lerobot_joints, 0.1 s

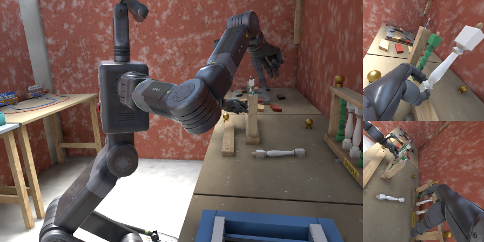R joints 86 78 -45 115 93 -73 -7, 452 -327 1136, 33 -7 -94, 73 65 21, 96, tips 15 -12 123, 23 106 124, 6 106 125, -10 40 66, -22 39 60. L joints 52 35 -58 92 -6 -59 140, 678 182 893, 75 -47 -47, -55 -83 -5, 20, tips 15 -28 124, 23 -63 125, 7 -64 125, -10 -43 56, -22 -42 51. Torso joints 252. Base. Camera -77 -1102 1267, 27 92 -27, 95 -29 -6
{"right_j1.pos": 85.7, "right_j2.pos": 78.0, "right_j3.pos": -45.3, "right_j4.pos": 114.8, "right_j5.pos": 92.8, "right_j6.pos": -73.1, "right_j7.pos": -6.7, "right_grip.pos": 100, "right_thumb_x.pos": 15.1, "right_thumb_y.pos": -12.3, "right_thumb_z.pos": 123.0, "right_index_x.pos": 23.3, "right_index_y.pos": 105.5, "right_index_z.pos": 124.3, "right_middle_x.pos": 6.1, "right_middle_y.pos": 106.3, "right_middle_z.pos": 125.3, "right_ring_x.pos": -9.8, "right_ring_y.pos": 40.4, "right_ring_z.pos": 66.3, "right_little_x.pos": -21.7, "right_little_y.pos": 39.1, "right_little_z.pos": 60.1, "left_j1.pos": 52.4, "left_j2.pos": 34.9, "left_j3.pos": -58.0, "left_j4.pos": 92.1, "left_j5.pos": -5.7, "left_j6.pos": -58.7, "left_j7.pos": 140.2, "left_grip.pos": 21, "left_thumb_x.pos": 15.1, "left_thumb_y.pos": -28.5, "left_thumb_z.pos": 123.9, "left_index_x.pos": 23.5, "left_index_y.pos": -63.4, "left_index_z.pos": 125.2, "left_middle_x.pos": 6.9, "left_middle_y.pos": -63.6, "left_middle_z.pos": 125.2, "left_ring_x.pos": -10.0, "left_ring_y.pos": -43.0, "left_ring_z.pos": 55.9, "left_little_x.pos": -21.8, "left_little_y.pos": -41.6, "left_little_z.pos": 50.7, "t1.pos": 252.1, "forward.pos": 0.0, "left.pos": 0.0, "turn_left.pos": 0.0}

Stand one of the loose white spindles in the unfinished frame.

{"right_j1.pos": 85.7, "right_j2.pos": 78.0, "right_j3.pos": -45.3, "right_j4.pos": 114.8, "right_j5.pos": 92.8, "right_j6.pos": -73.1, "right_j7.pos": -6.7, "right_grip.pos": 100, "right_thumb_x.pos": 14.9, "right_thumb_y.pos": -12.0, "right_thumb_z.pos": 123.1, "right_index_x.pos": 22.6, "right_index_y.pos": 105.6, "right_index_z.pos": 124.3, "right_middle_x.pos": 5.4, "right_middle_y.pos": 106.3, "right_middle_z.pos": 125.3, "right_ring_x.pos": -9.8, "right_ring_y.pos": 40.6, "right_ring_z.pos": 66.5, "right_little_x.pos": -21.3, "right_little_y.pos": 39.8, "right_little_z.pos": 60.8, "left_j1.pos": 51.7, "left_j2.pos": 32.1, "left_j3.pos": -57.3, "left_j4.pos": 90.0, "left_j5.pos": -7.6, "left_j6.pos": -60.8, "left_j7.pos": 142.7, "left_grip.pos": 5, "left_thumb_x.pos": 19.4, "left_thumb_y.pos": -57.7, "left_thumb_z.pos": 112.5, "left_index_x.pos": 21.4, "left_index_y.pos": -49.0, "left_index_z.pos": 120.2, "left_middle_x.pos": 5.8, "left_middle_y.pos": -49.7, "left_middle_z.pos": 119.2, "left_ring_x.pos": -10.2, "left_ring_y.pos": -43.3, "left_ring_z.pos": 55.8, "left_little_x.pos": -21.1, "left_little_y.pos": -40.8, "left_little_z.pos": 51.5, "t1.pos": 252.2, "forward.pos": -0.1, "left.pos": 0.0, "turn_left.pos": 0.0}
